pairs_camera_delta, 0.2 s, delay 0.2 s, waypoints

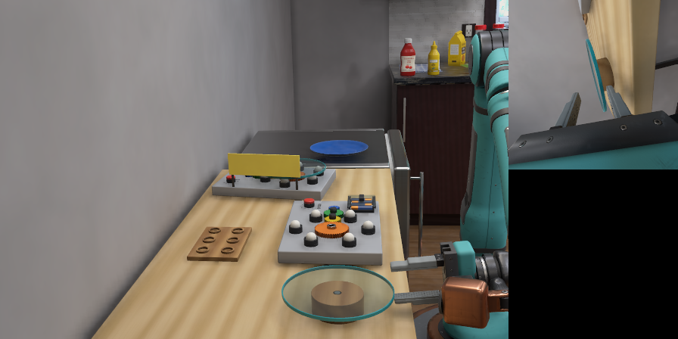R 244 190 1008, -98 12 18, 16 95 26, 48. Camera 1392, -6 -96 -28

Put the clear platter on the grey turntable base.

position x=-18 y=+2 z=+3 rotation rx=-0.1 ry=+0.0 rz=-0.2 grip=-8
